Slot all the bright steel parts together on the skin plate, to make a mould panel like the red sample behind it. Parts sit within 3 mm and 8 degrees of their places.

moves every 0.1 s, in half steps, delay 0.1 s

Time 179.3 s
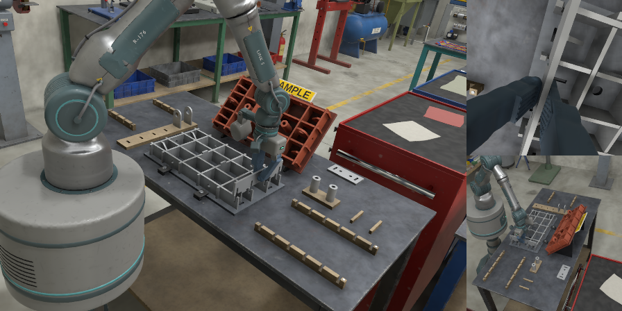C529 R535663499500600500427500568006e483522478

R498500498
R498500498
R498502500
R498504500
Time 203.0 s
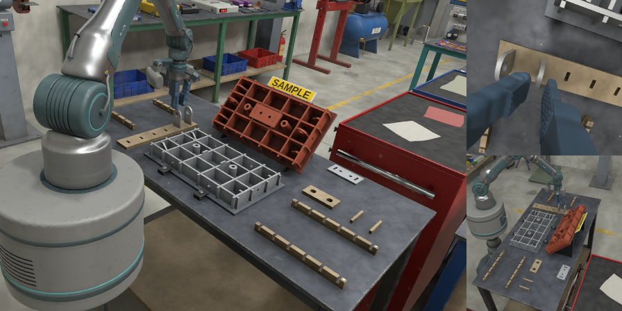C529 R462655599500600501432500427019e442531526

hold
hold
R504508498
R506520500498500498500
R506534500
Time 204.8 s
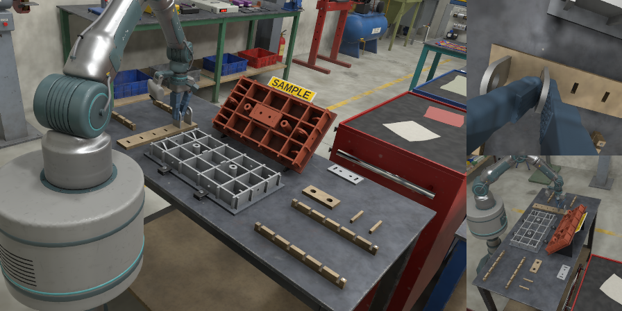C529 R463666599500600500432500427006e443538531

hold
R502482496
R502462496
R500434498
R500416494
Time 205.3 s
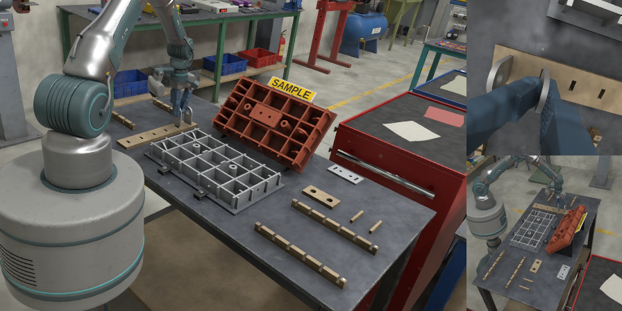C529 R463659599500600500432500427005e443534528

R505410476
R512418451
R516448423
R521478401
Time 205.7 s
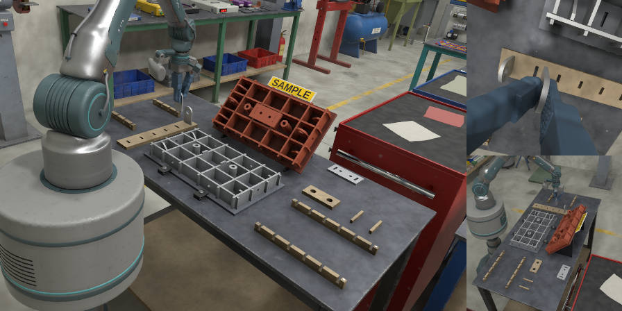C529 R465644590500600500432501427005e441522517

R523496391
R523496391
R521502393
R519510401
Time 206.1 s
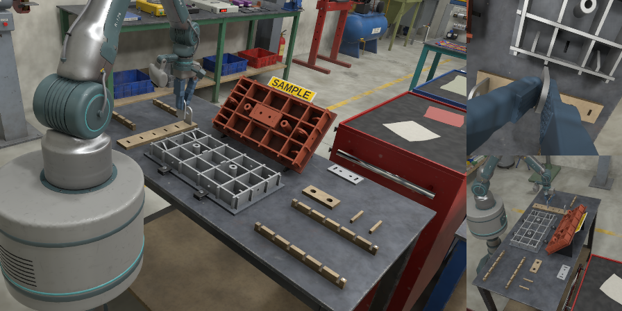C529 R470644567500600501432501427005e443513504

R515536425
R508560456
R503572480
R500568494500500500500
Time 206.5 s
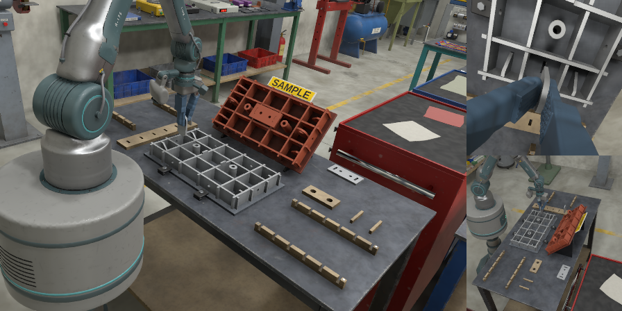C529 R472655557500600500432500427005e447515505

R498550496
R498530496
R500510498
R500502498
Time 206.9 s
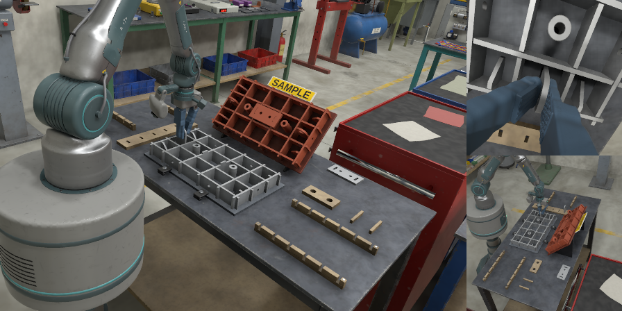C529 R472664556500600500432500427005e449519510

hold
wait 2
R500498500
R500502502502502500500
hold
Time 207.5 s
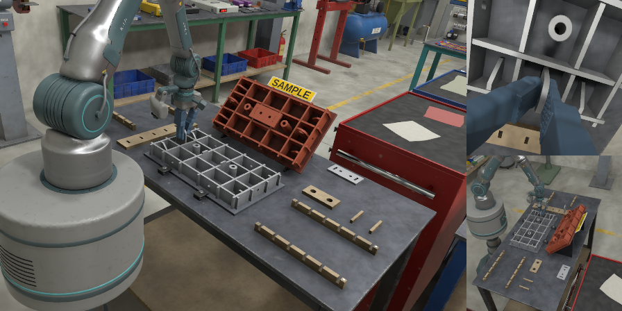C529 R472664557500600500432500427005e449520511

R500502498
R500502498
R500504498
R498506498
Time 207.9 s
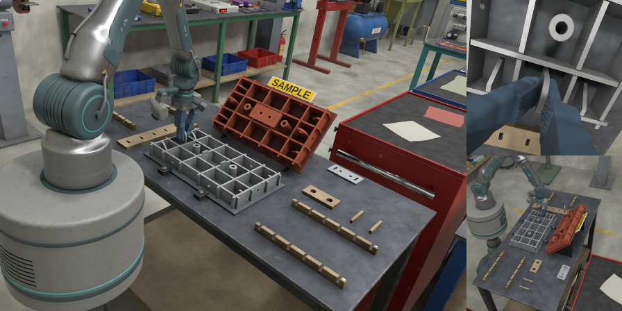C529 R472665557500600501431501427005e450520511

R498508498
R498508498
R500508500
R500504500
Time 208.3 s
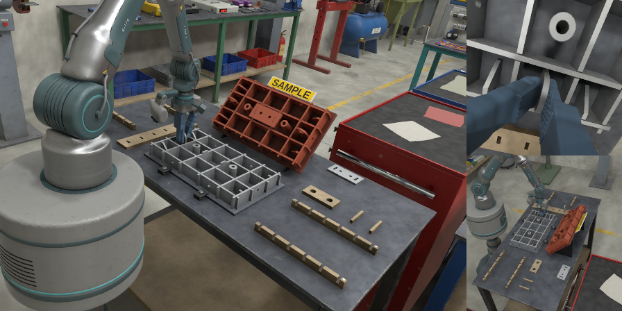C529 R472667557500600500431500427005e450522513

hold
hold
R498504498500500500510
R498504498502500500509
hold
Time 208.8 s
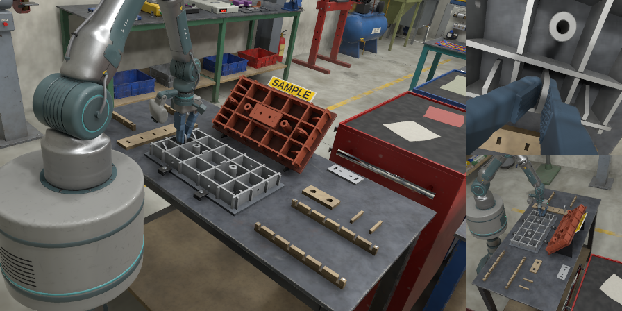C529 R472667557500600500431500428006e450522513

hold
hold
R500496498
hold
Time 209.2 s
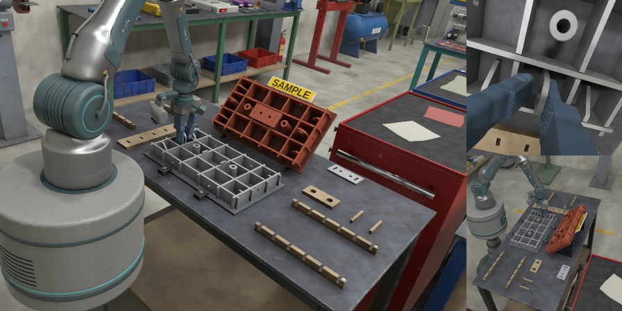C529 R472668557500600501431501427015e450522513

hold
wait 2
R496490496
R494480494
R496462494
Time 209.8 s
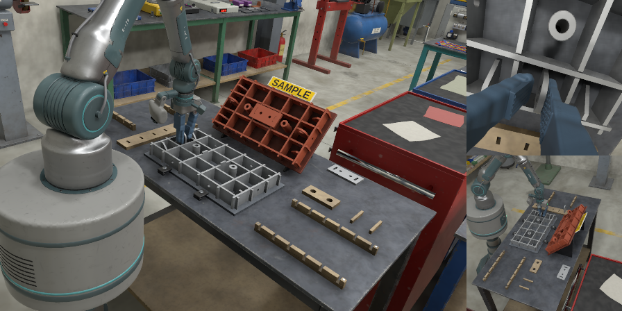C529 R472666556500600501431501427015e450521512

R498442496
R500420498
R500406504
R501404522
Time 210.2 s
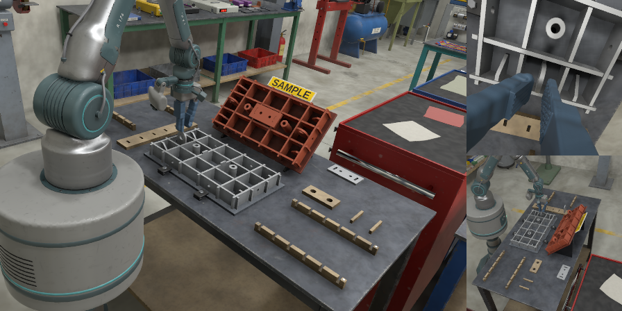C529 R471651556500600501431501427015e445513502

R500412544
R499440572
R500468592
R501488604498500500500
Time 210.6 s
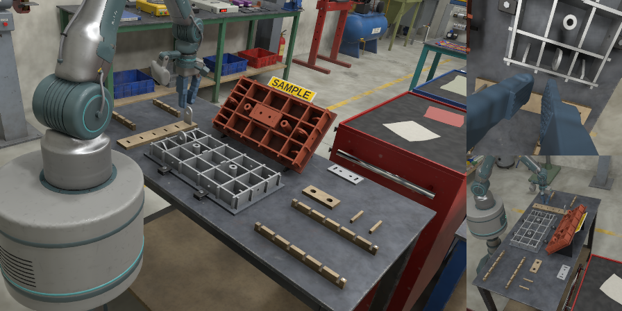C529 R472638570500600501431501428015e443513503

R499496604
R499498602
R499502600
R500512596
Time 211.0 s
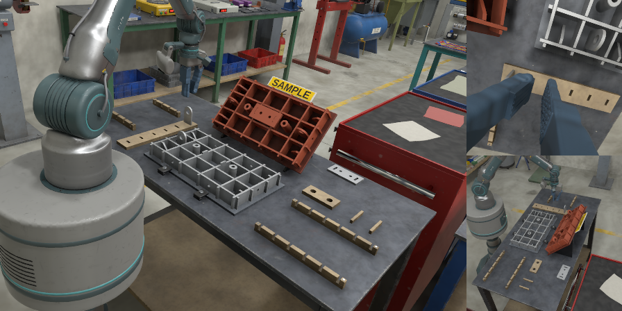C529 R472637593500600500431500428015e444523517

R500528588502498500503
R501550566
R500564542
R501566518
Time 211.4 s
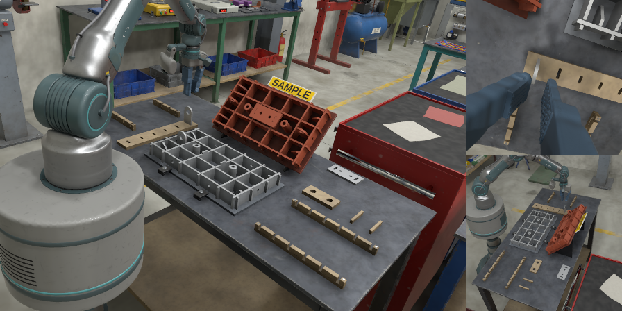C529 R472647608500600499432499427018e446536529

R500554506
R500530498
R500508498
hold
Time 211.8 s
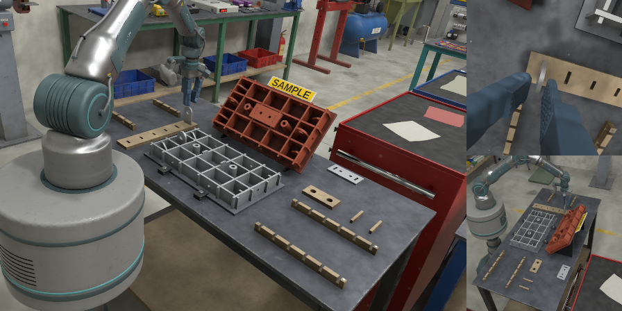C529 R472655609500600500432500427018e447540532

hold
R502510498
R502524498
R502536498
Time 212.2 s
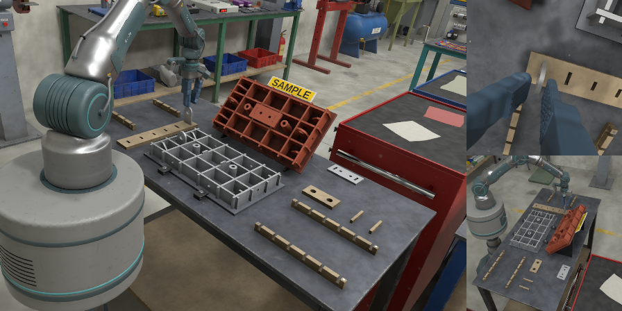C529 R472658609500600500432500427018e447541533

R502540498
R502536498
R502528500
R500512500
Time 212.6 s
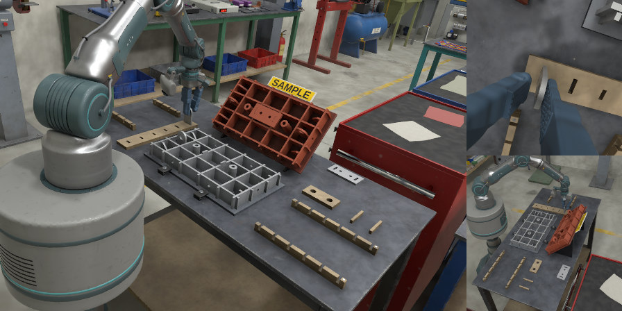C529 R473665609500600500432500427018e448546535

hold
R500496496
R500498496500500500482
hold
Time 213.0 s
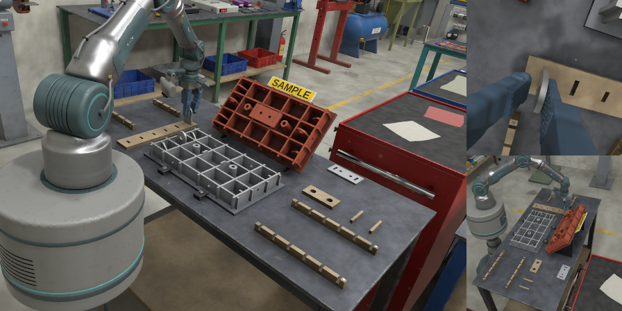C529 R472666609500600500432500427018e448546535

hold
hold
hold
hold
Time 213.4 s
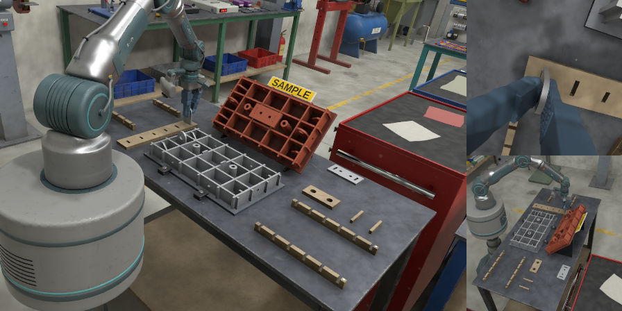C529 R473666609500600500432500427006e448546536

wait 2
R500480498
R500460498
R500432496
R502414494
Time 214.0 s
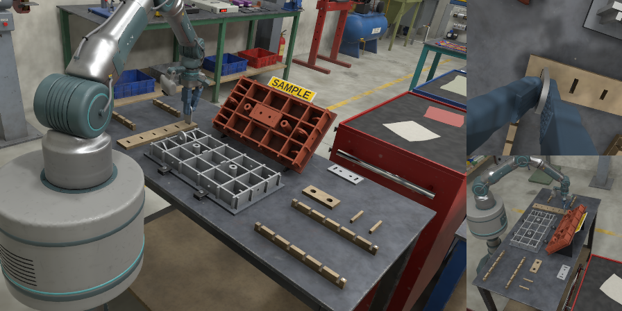C529 R472661609500600500432500427005e447542533

R509400484
R519402467
R531426439
R544456416
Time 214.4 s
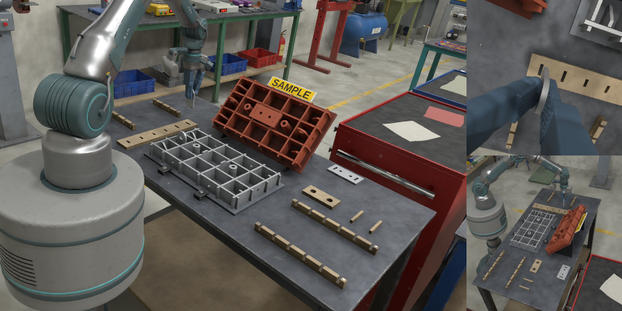C529 R475642604500600501432501427005e447530523

R552480404
R554490401
R551496400
R551498400
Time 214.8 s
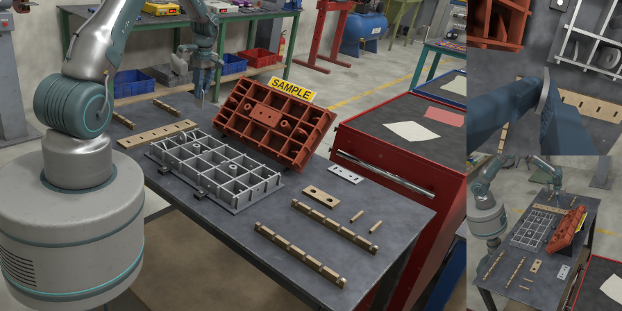C529 R486638585500600501432501427005e451521511

R551498400
R552496402
R552496402
R552498402
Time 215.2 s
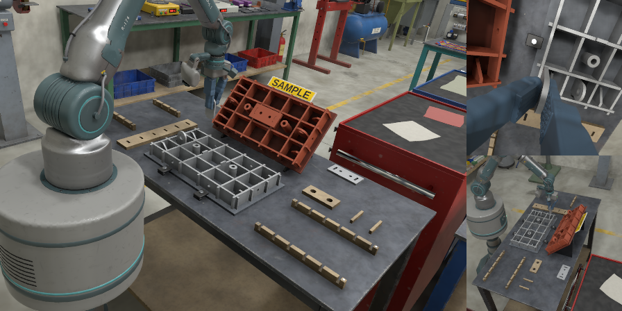C529 R497638564500600501432500427005e455515500

R552498402
R550496402
R549496400
R549496400
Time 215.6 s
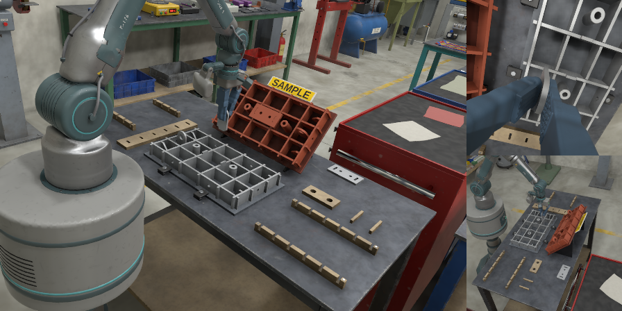C529 R508639543500600501432501427005e458511490

R552498402
R552498404
R550500402
R550502404
